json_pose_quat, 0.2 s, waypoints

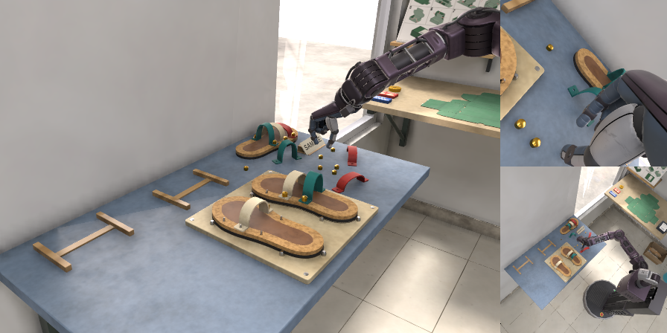R 626 -172 103, -1 -11 -99, 98 -19 1, 12, tips 13 22 104, 13 56 105, 5 37 62, -8 34 56, -18 33 50. Base. Camera 339 784 513, 41 -80 -44, -89 -46 2
{"arm": {"position": [0.626, -0.172, 0.103], "rotation": [0.041, 0.771, 0.634, -0.039], "gripper": 0.012, "thumb": [0.013, 0.022, 0.104], "index": [0.013, 0.056, 0.105], "middle": [0.005, 0.037, 0.062], "ring": [-0.008, 0.034, 0.056], "little": [-0.018, 0.033, 0.050]}, "base": [0.000, 0.000, 0.000]}

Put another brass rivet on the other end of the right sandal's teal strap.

{"arm": {"position": [0.635, -0.237, 0.091], "rotation": [0.027, 0.832, 0.554, -0.025], "little": [-0.018, 0.032, 0.050]}}
